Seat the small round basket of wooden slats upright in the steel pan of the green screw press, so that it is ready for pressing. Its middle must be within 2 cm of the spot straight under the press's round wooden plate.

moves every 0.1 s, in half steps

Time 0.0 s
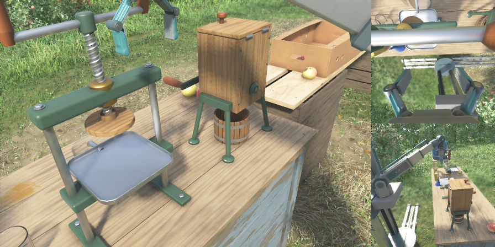C532 R482537373500600500570500571096e503490364

hold
B500505500
B500518500
B500535500
B500547500
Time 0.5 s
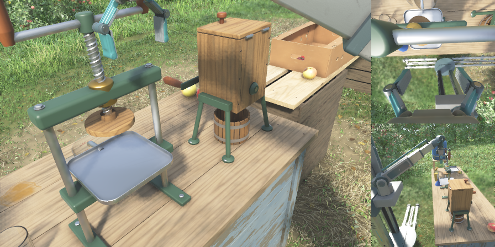C532 R476536367500600500570500571096e498490360

B500551500
B500544500
B500530500
B500512500
hold
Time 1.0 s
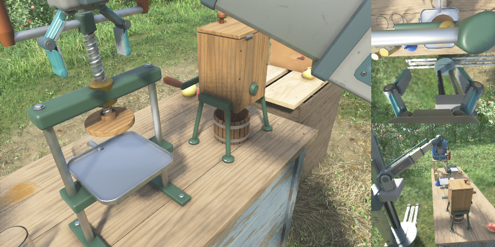C532 R463537355500600500570500571096e484490346

hold
hold
hold
hold
hold
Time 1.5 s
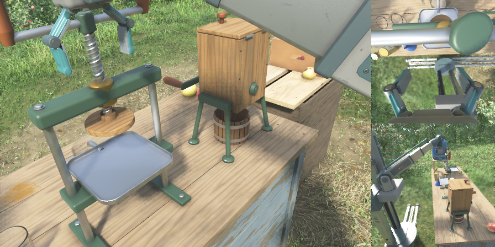C532 R464537356500600500570500571096e485490347

hold
R506504502500502500460
R532518512500512500460
R566538524500524500460
R601562539500538500460
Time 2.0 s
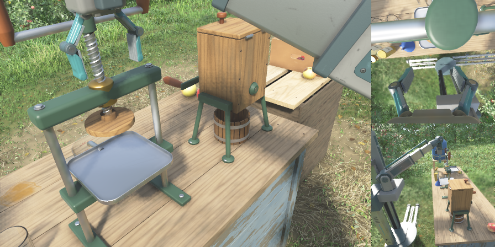C532 R468539357500600500574500568087e489492348

R622578550501546503500
R632588560501550503500
R633592564503550503500
R629596569503550503500
R626598572503550503500
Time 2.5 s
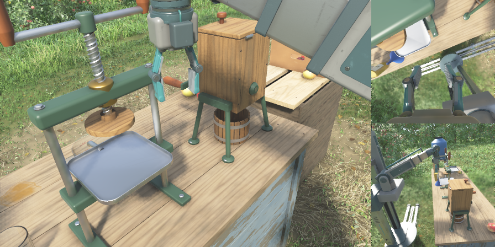C532 R495558370498600501593501537055e513508355

R622600578504550506500
R619600581504550506500
R614602583506550508500
R611604586506550508500
R609606590507550511500
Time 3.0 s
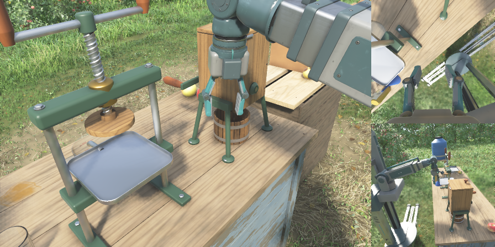C532 R516576384494600504600505507055e536526365

R606608595508550513500
R603608599510550516500
R596608600511550518500
R591608603512550523500
R586608606514552528500
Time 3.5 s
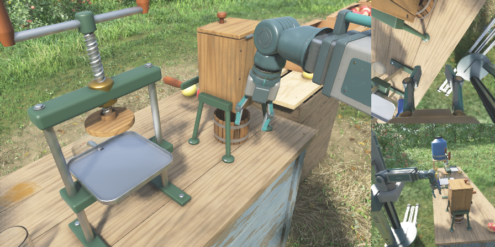C532 R538600406485598514594519470055e557544375

R576604609516552535500
R565598610520550542500
R550584605524546550500
R536570598528540555500
R520552586531532559500
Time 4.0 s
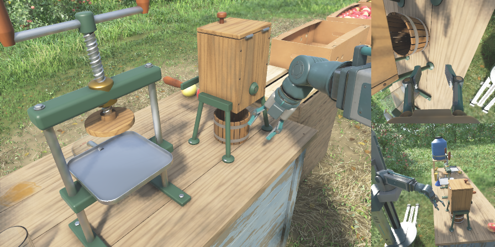C532 R549618426463586535569551449055e576563382

R510538579536524558500
R504528573539516555500
R501522568542510552500
R504516552534506538500
R504510533
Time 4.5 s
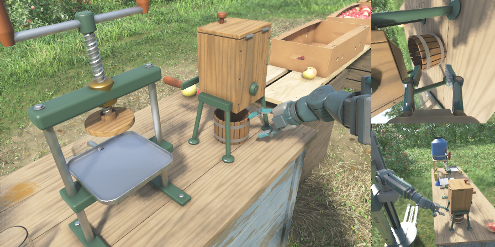C532 R550623439441557557541582460055e587581383

R504504514510502509500
hold
hold
hold
hold
R491498510498500499500
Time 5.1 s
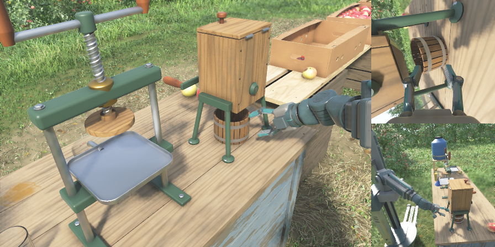C532 R550624440440555559539584462055e589584383

R481498519497500497500
R472506527496500494500
R469518530492500491500
R470526528486500485500
R472530527479500481500
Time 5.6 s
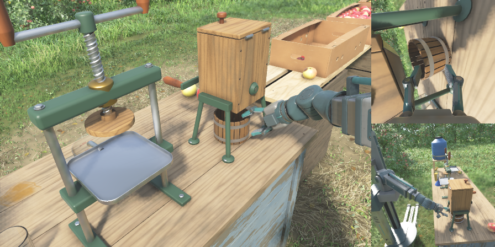C532 R545626445443561555544579457055e584584389

R479532520476500476500
R487530515476502476500
R503522499475502473500
R518510483471500472500
R531500470470500469500
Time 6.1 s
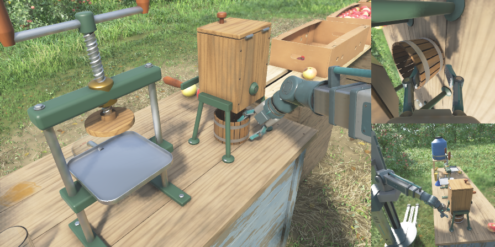C532 R544630446456579543556562445055e576580397

R539494464468500469500
R540492462469500467500
R536490466469500467500
R534490467469500467500
R533488469468500469489
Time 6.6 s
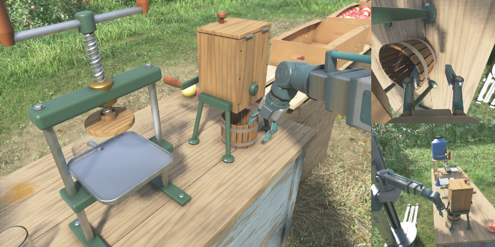C532 R552629439475594524567535434055e573572401

R533488469468500469500
R533486469468500469460
R531486470469500467460
R528486473470500469460
R519490481478500476470
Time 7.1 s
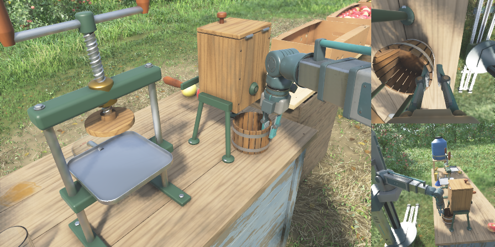C532 R558626433496600504571505430009e568566406

hold
hold
R503498499
hold
hold
hold
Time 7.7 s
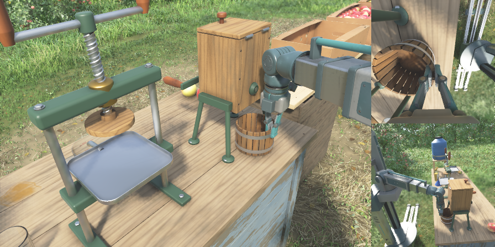C532 R559626432500600500571500430005e566566408

R519488481
R538476460
R551460439
R546448429
R515438421
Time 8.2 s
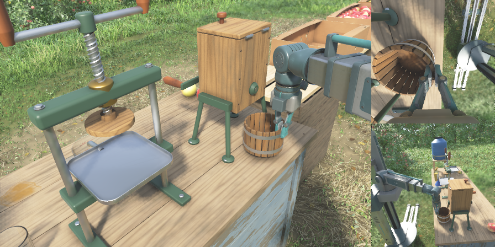C532 R565621424500600500571500430005e572562400

R481432416
R447428411
R426428411
R417430412
R413430413
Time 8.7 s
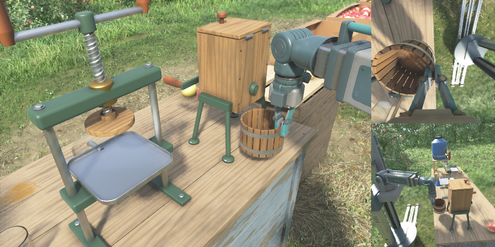C532 R556607407501600500571500430005e566550384

R410430416
R404428420
R403428422
R403428422
R407430417
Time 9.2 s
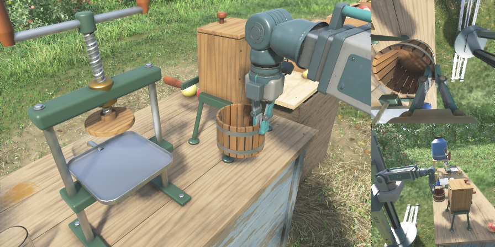C532 R538593391501600500571500430005e551539371

R408432413
R412436408
R414440403
R413450398
R412458396
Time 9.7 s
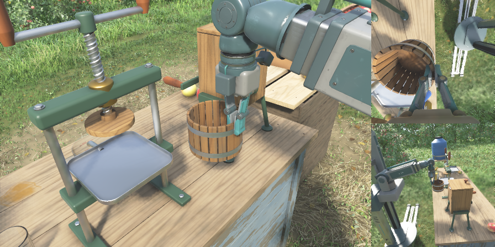C532 R522581375501600500571500430005e537529356

R408472396
R403482397
R400490400
R399494402
R406498408
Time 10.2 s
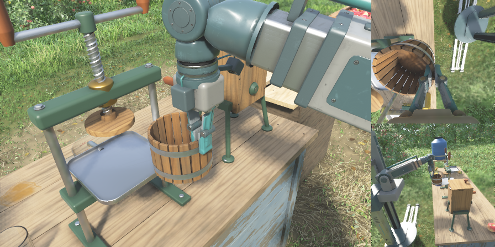C532 R501577352501600500571500430005e521526340

R415500418
R443500442
R468500469
hold
hold
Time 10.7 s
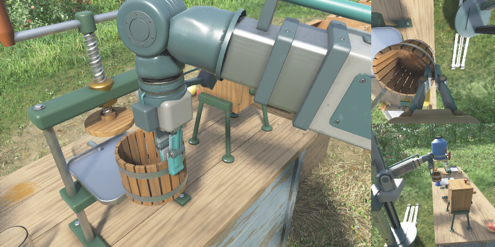C532 R490577341501600500571500430005e512526332

hold
R494508504
R488516511
R476518524
R463514536
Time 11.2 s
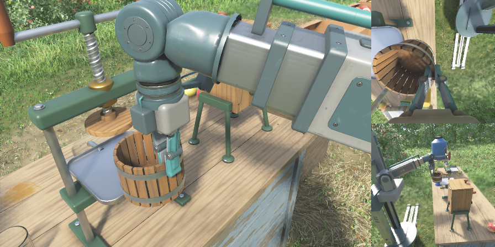C532 R488579343501600500571499430005e510528333

R448506550
R438502562
R432500566
R435498565
R444498555
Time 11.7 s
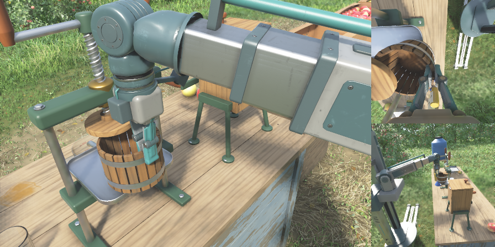C532 R478580353501600500571499430005e498528344

R457500543501500503500
R472508529503500503500
R484516516
R493522508503500503500
R497524503501500503510
